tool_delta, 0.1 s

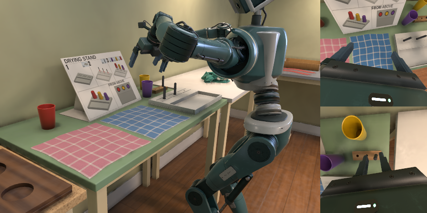R 24 304 1685, -31 94 13, 39 0 92, 32. L -64 174 1111, -36 81 47, 80 1 60, 110. Base. Camera 436, 1 31 95, 100 -3 0

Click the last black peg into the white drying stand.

R496501510500500500500 L500500500 B500500500
